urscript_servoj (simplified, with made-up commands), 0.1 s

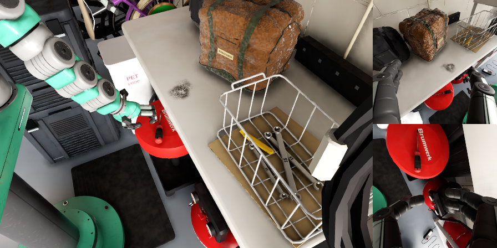R joints -36 14 -18 32 -14 -7 85, 524 130 703, 47 19 -86, 88 -10 46, 35, tips 0 -27 129, 12 26 130, -12 25 130. L joints 37 -1 25 35 -4 4 18, 538 328 1070, 78 -26 -57, -40 -91 -13, 126, tips 0 75 145, 12 -74 147, -12 -74 147. Camera 571 -488 1385, 10 64 -76, 97 -22 -5
right: servoj([-0.6207, 0.2507, -0.3226, 0.5604, -0.2359, -0.1215, 1.4764])
right: rq_move(184)
right: set_thumb([0.000, -0.027, 0.129])
right: set_index([0.012, 0.026, 0.130])
right: set_middle([-0.012, 0.025, 0.130])
left: servoj([0.6530, -0.0182, 0.4365, 0.6181, -0.0647, 0.0750, 0.3101])
left: rq_move(0)
left: set_thumb([0.000, 0.075, 0.145])
left: set_index([0.012, -0.074, 0.147])
left: set_middle([-0.012, -0.074, 0.147])

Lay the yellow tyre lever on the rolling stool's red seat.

right: servoj([-0.5799, 0.2034, -0.2164, 0.5651, -0.4366, -0.0902, 1.3513])
right: rq_move(189)
right: set_thumb([0.000, -0.023, 0.128])
right: set_index([0.012, 0.024, 0.129])
right: set_middle([-0.012, 0.023, 0.129])
left: servoj([0.6525, -0.0186, 0.4353, 0.6183, -0.0638, 0.0743, 0.3113])
